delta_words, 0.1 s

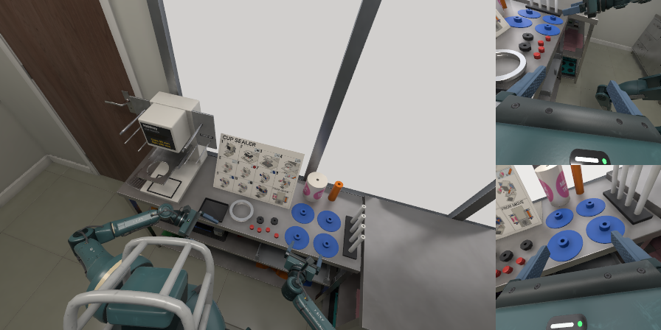R 267 1004 384, 44 42 80, 88 -1 -48, 110. L -138 1001 454, 89 34 -31, -33 1 -94, 110. Base. Camera 1077, 2 76 64, 100 -3 0

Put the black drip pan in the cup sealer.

R right 0 L right 0 B498535509
